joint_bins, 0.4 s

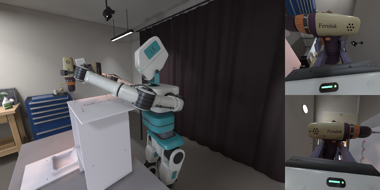R joints 117 35 -98 60 7 63 25, 563 -40 700, 5 100 1, -9 1 -100, 62. L joints 108 23 -82 62 -2 53 32, 529 -80 713, -7 -99 9, 16 8 98, 47. Torso joints 399. Base. Camera 537 785 703, -41 -88 -22, -90 43 -3

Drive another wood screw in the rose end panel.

128 128 128 129 127 127 129 101 127 129 128 130 128 127 127 73 128 128 128 128
